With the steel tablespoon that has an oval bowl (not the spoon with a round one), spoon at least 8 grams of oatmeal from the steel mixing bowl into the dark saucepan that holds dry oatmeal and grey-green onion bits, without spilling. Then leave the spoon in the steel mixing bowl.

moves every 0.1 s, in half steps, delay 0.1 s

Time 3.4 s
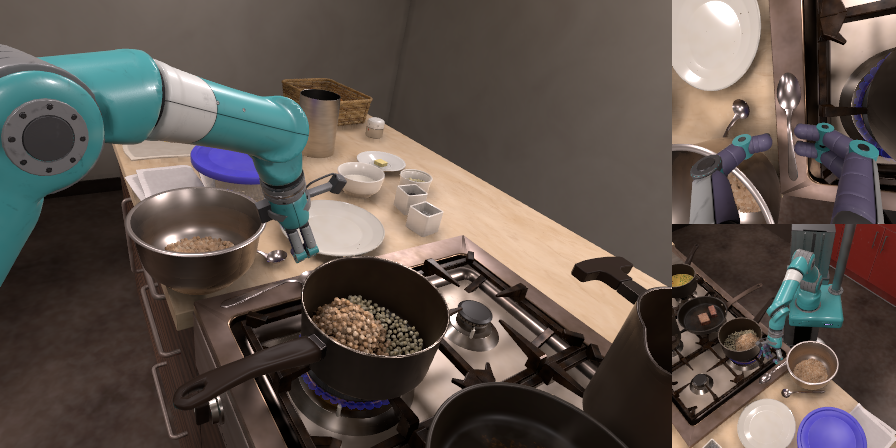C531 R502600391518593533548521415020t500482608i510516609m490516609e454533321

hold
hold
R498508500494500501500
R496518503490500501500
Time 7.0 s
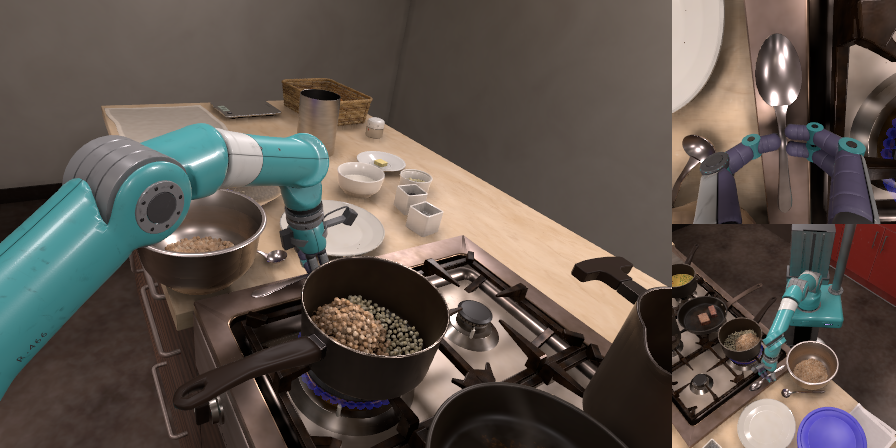C531 R512620400519598511549500413004t500490608i510508609m490508609e465557339

R535502521501500496500t500499500
R522500513t500500499i500500499m500499500
R511500506t500501500i500500499m500499500
Rt500500501i500501500m500501500
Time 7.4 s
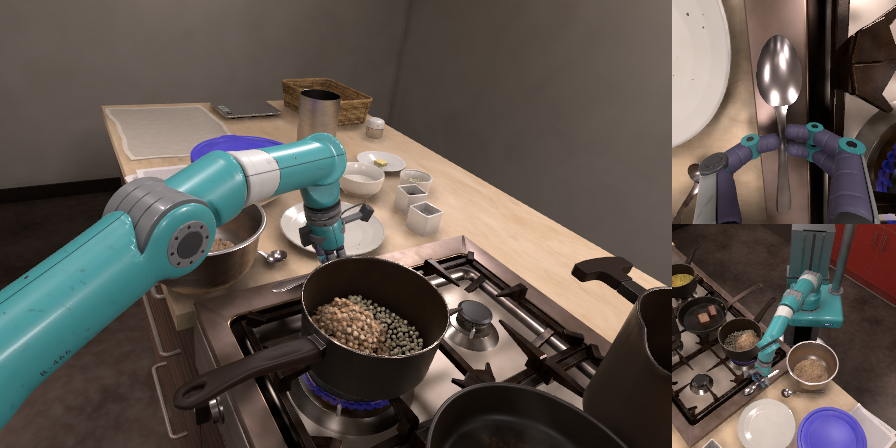C531 R518621403521597511549500413004t500489607i510508608m490508609e468567342

Rt500498500i500503501m500503500
Rt500496500i500504501m500504500
Rt500495500i500505501m500505500
Rt500495500i500506500m500506500
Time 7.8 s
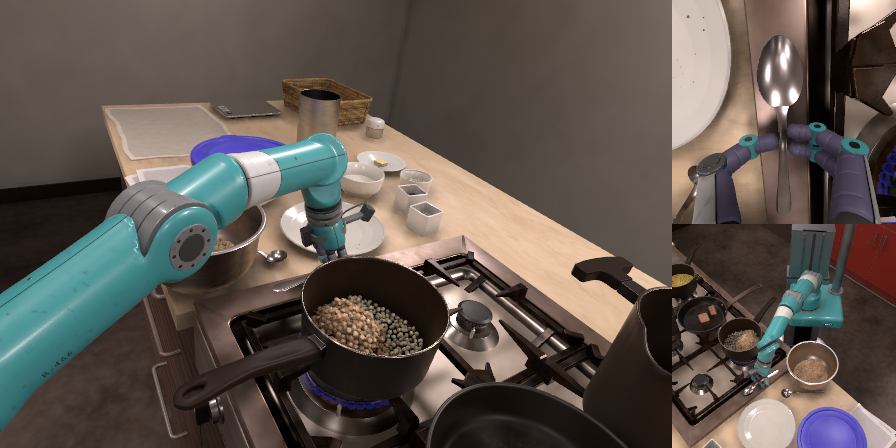C531 R518621403521597512549500413011t500486608i510511609m490511609e468567342

Rt500497500i500505500
hold
hold
hold
R496498499
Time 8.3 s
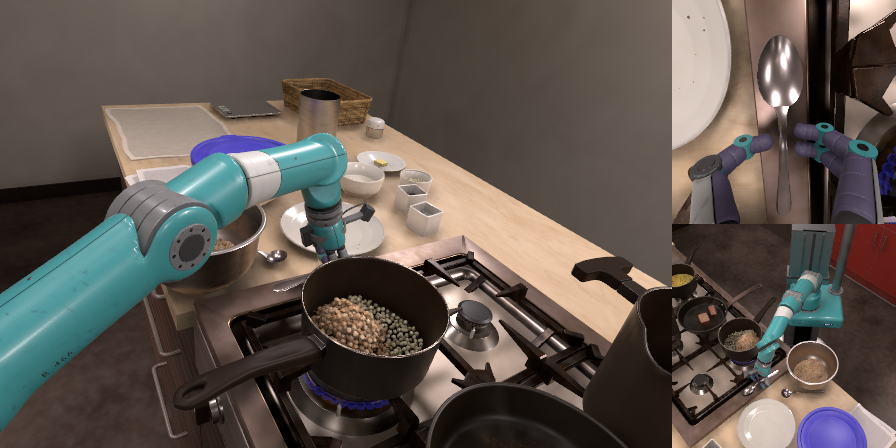C531 R518621403521597512549500413018t500483608i510516609m490516609e468567342

R491496495
R478498487499500504500
R465500479497500507500
R454502472495500507500
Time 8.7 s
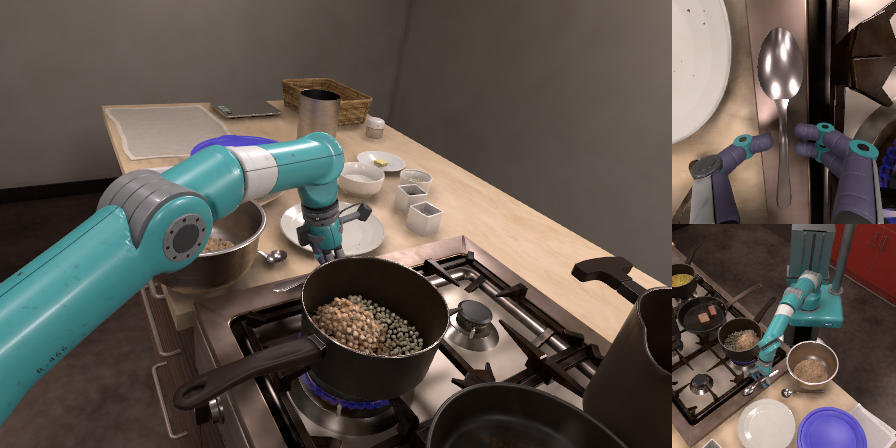C531 R514620401519598511549500413019t500483608i510516609m490516609e466559340

R447502469495500509500
R447504469495500509500
R451504471495500509500t500497500i500504500m500504500
R463502479495500507500
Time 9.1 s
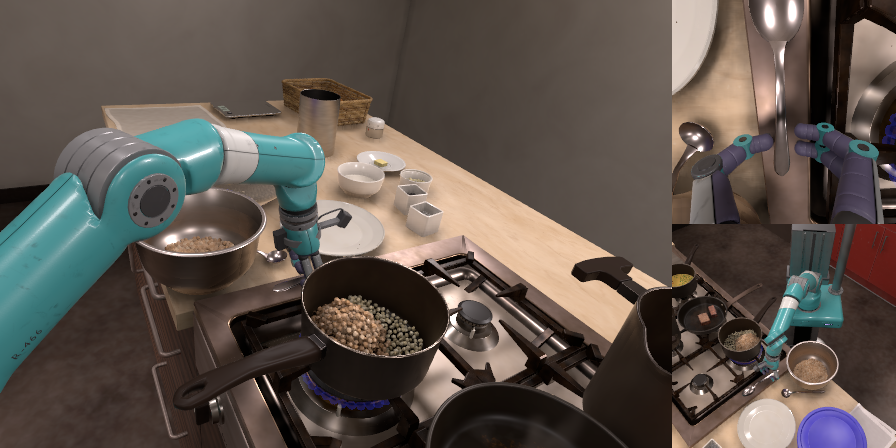C531 R503621395514599508549500413019t500483608i510516609m490516609e460549336

R476502487497500505500
R489502494
hold
hold
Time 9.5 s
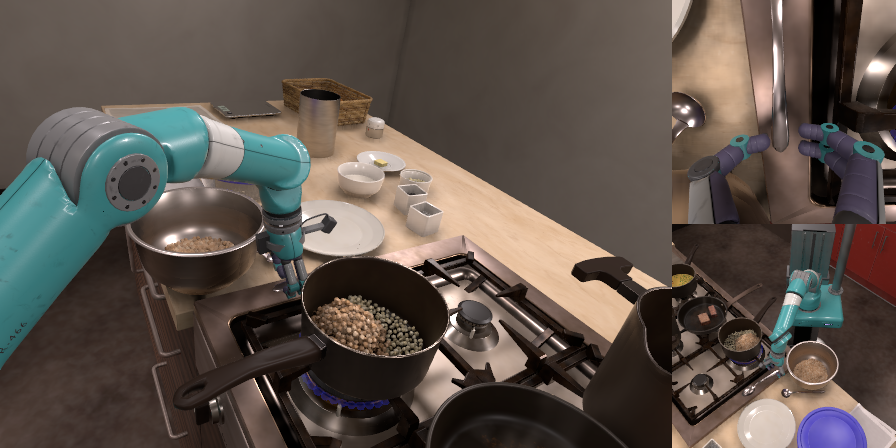C531 R499621392511599506549500413025t500480608i510520609m490520609e459547335

hold
R498500502500504500500
R495500505500508500500
R495502505500510500500
R499504504
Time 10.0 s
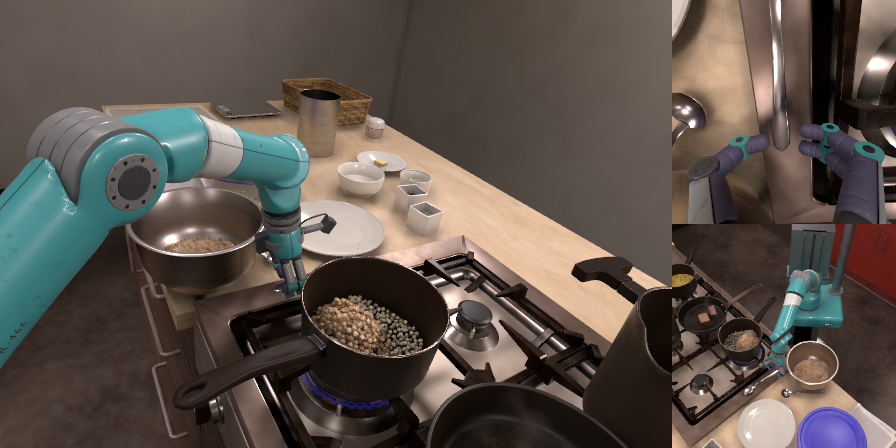C531 R498621393511599506546500411025t500480608i510520609m490520609e459547335

R500506502
R500508500
R500508500
R500506500
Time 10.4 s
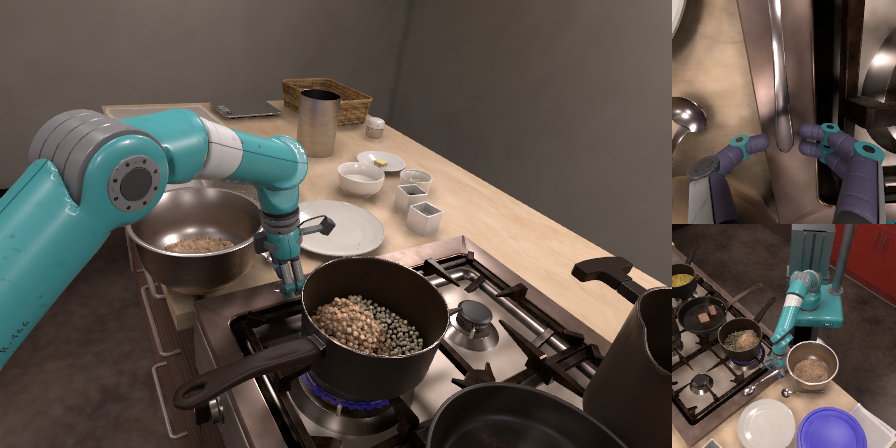C531 R498623393511599506544500410025t500480608i510520609m490520609e459548336

R500506500
R500506500
R500508500
R500500500
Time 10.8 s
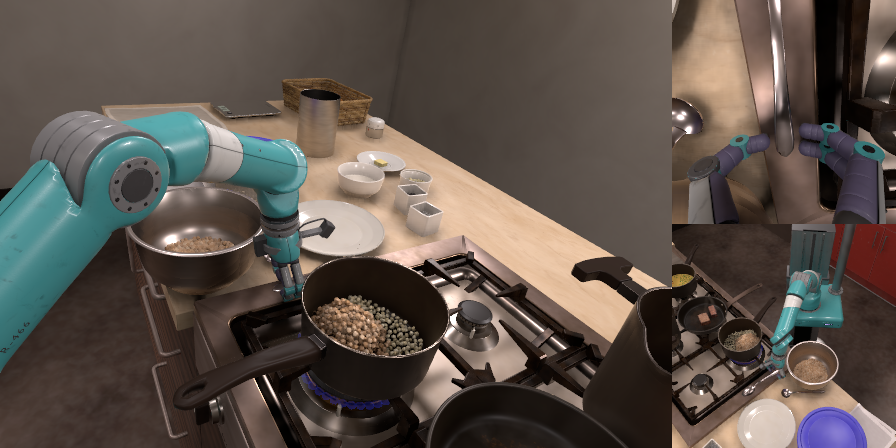C531 R498624393511599506544500410025t500480608i510520609m490520608e459548336

hold
hold
Rm500500501
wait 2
Rt500502501i500498500m500499501
Rt500505501i500495500m500495501
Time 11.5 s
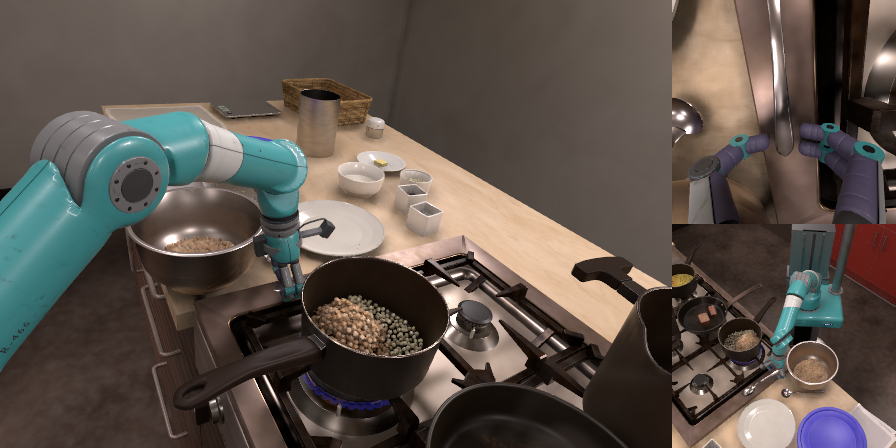C531 R498624393511599506544500410025t500480608i510520609m490519609e459548336

Rt500505500i500495500m500495500
Ri500495500m500495500
Rt500503500i500495500m500495500
Rt500502500i500495500m500495500
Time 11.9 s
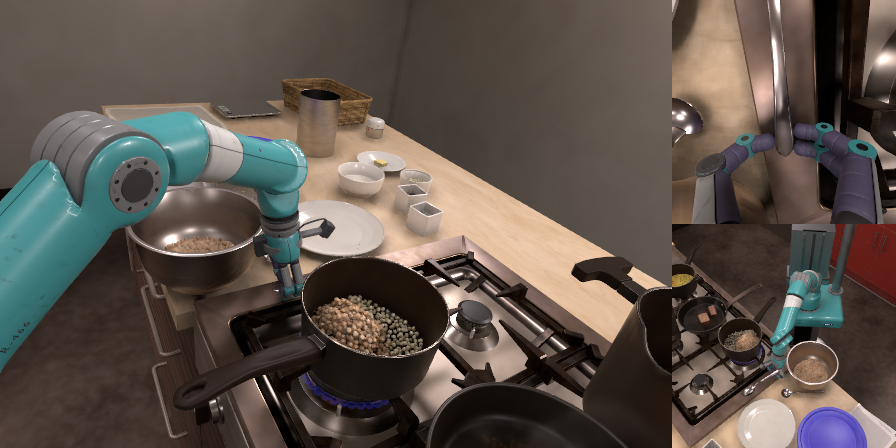C531 R498624393511599506544500410015t500485608i510514609m490514609e459548336

Rt500501500i500495500m500495500
Rt500500499i500499499m500499499
Rt500502497i500498498m500498498
R500500500i500499498
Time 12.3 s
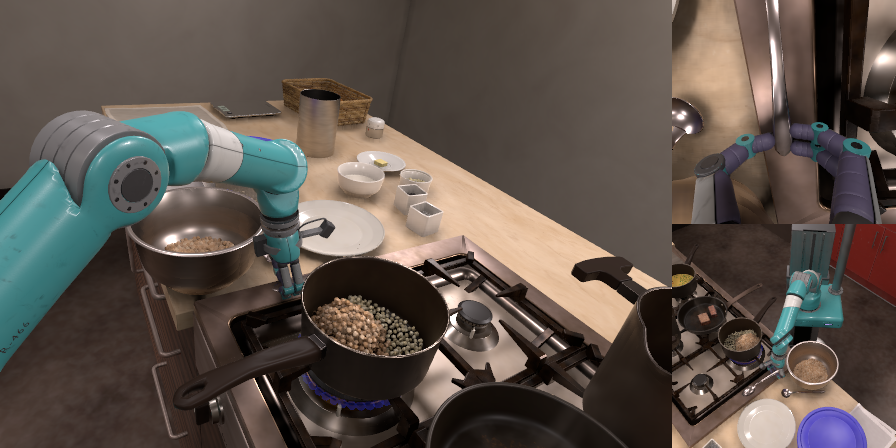C531 R498624393511599506544500410013t500485608i510512609m490512609e459548336

R500498500t500504498i500497499m500497499
R500496500t500503500
R500494500i500498500
R500490500
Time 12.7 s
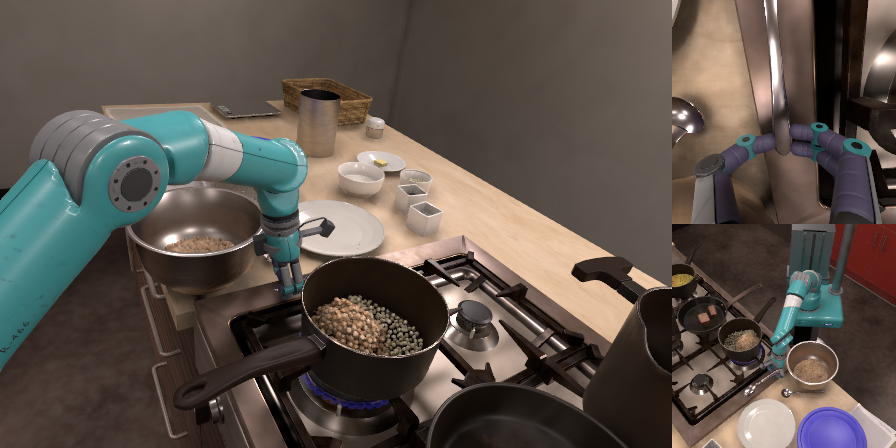C531 R498623393511599506544500410011t500486608i510511609m490512609e459547336

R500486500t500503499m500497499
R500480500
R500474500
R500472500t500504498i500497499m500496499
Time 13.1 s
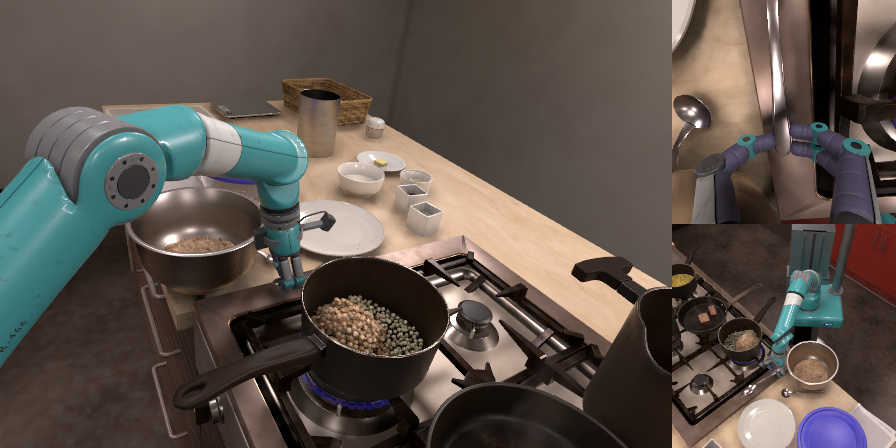C531 R498619393511599506544500410011t500486608i510511609m490512609e458546335

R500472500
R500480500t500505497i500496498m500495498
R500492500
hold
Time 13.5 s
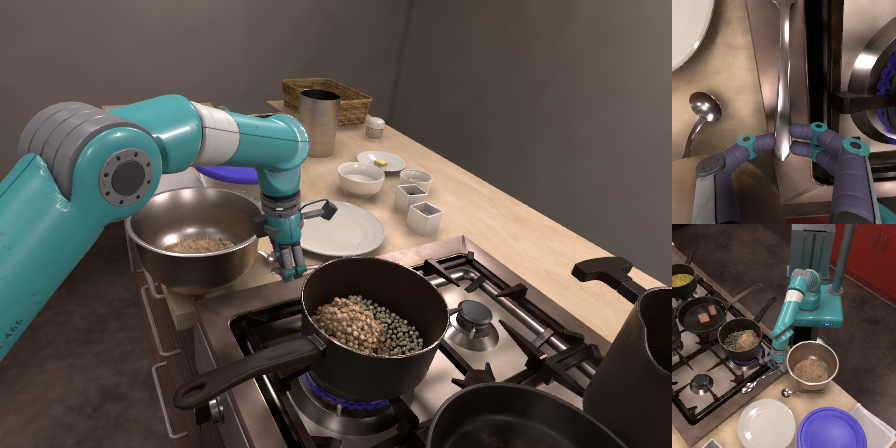C531 R498615393511599506544500410009t500486608i510509608m490512610e458545334

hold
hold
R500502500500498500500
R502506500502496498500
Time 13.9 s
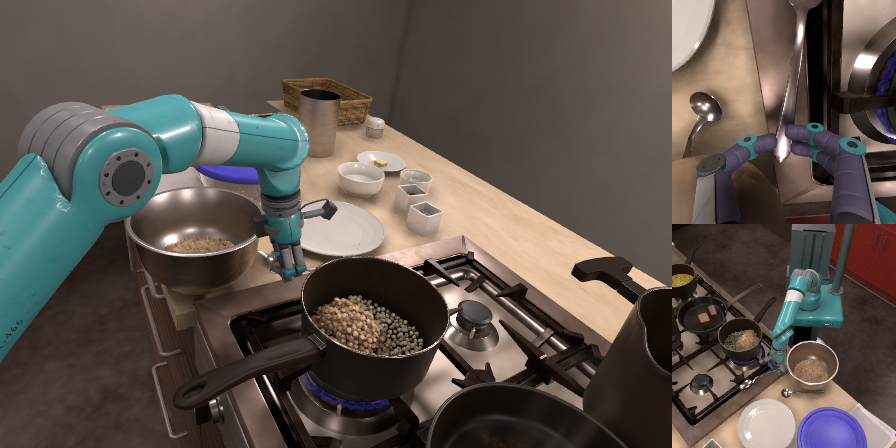C531 R498615393511599506545500411008t500487608i510507608m490512610e458546335

R504512499503494493500
R506516499505490491500i500499500m500494497
R506520499507488491500
R506520499507488491500
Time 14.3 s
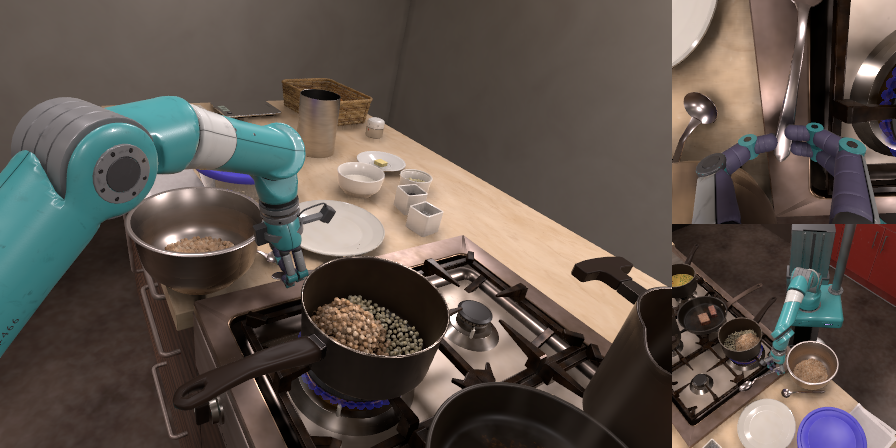C531 R499618393516598510551500414008t500487608i510507608m490512610e457544333

R506520499506488489500
R504518501505488491500
R504512501503492493500
R502508500503496495500t500502500m500495498
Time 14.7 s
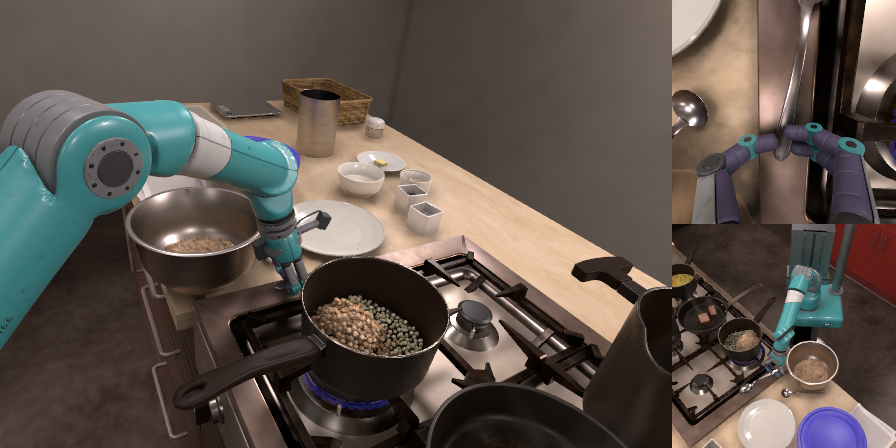C531 R500622393521597515557500418008t500487607i510507608m490512610e457543332

R500504498502498498500t500501500m500498499
Rt500499500i500501500m500501500
Rt500498499i500503500m500503500
Rt500496500i500504500m500504500
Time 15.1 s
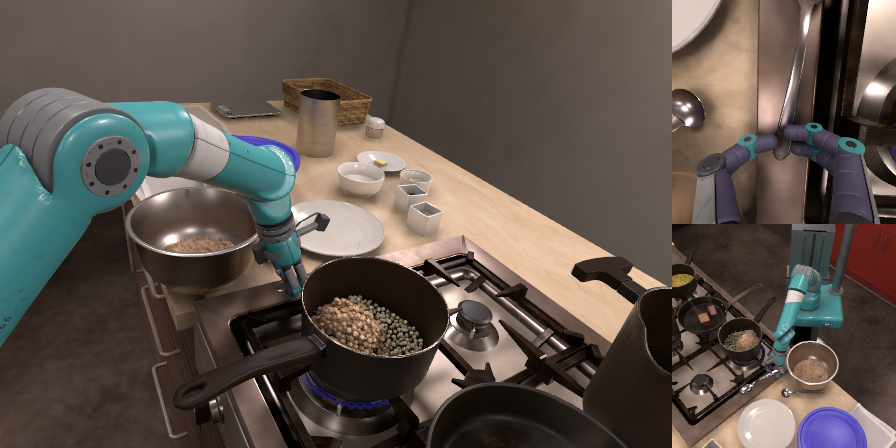C531 R500622393522596516558500419009t500486608i510507608m490513610e457542332

Rt500495500i500505500m500505500
Rt500494501i500510501m500506500
Rt500496500i500509501
Ri500507501
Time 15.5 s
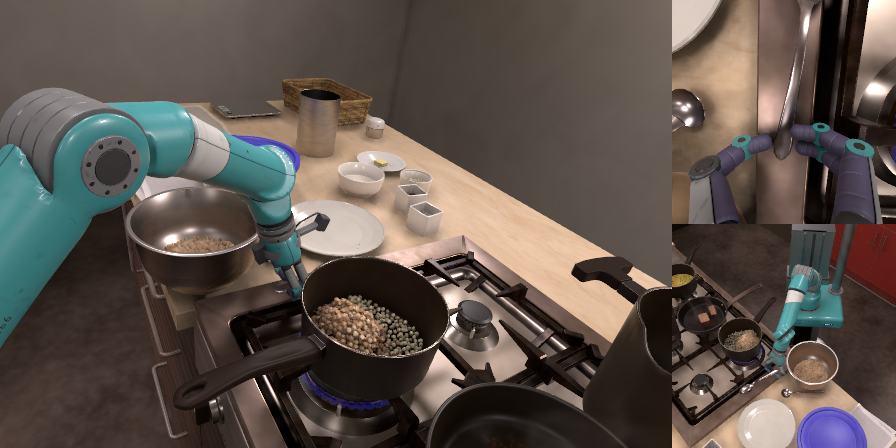C531 R500622393522596516558500419022t500480608i510516608m490519610e457542332

Rt500499500
hold
Rm500500499
hold
R500498502495506507500
R498496502490514516500
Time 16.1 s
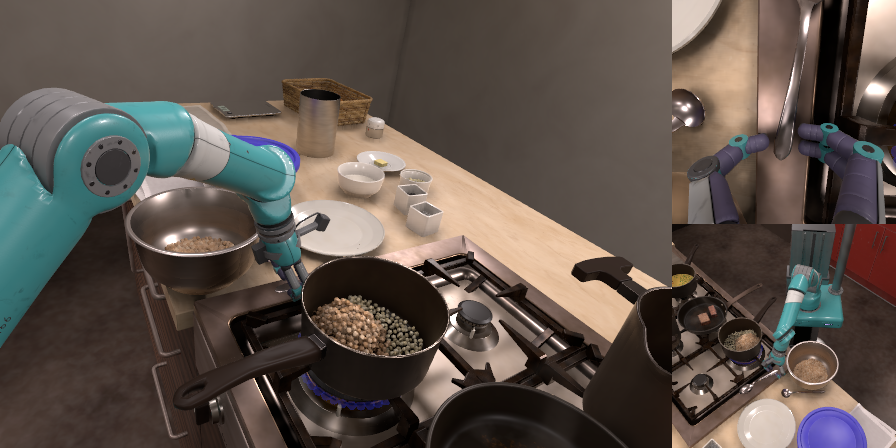C531 R500622393522596515558500418026t500479608i510519609m490519609e457543333

R498494502488516518500
R498494500490514516500
R498498500494510511500
hold
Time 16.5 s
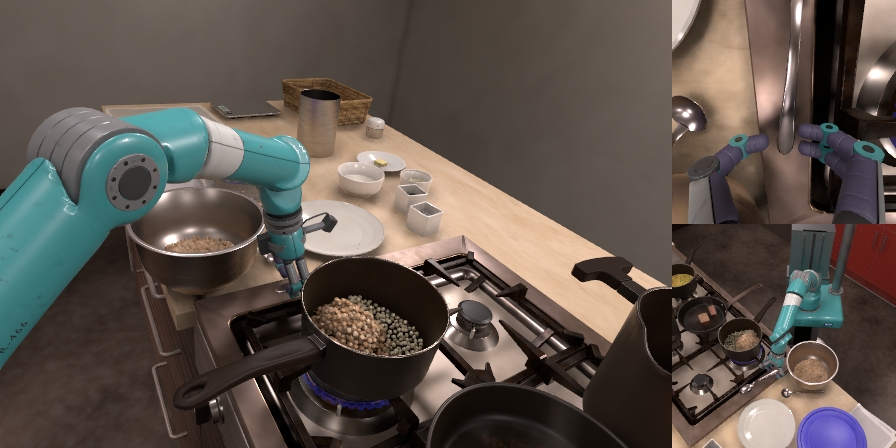C531 R500621393511599506548500413026t500479608i510519609m490519609e460548336

hold
hold
R500500498498504502500
R497502496497514507500
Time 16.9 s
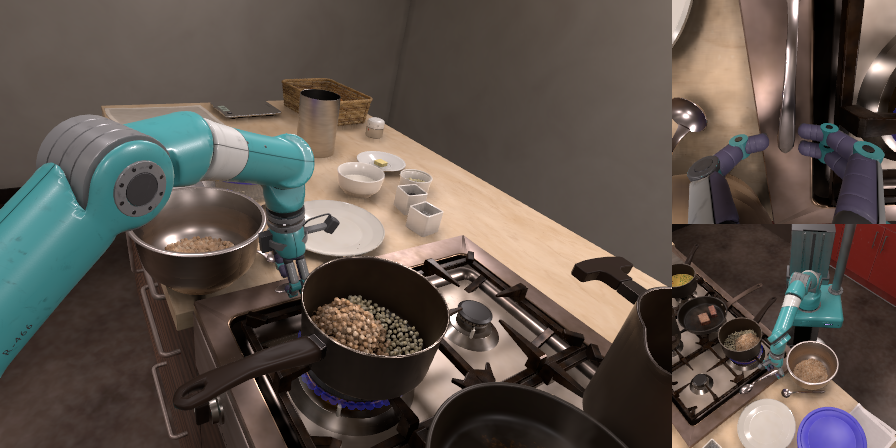C531 R499621393509599505547500412026t500479608i510519609m490519609e460549336

R497506496497516508500
R498506498
R500506500
R500506500
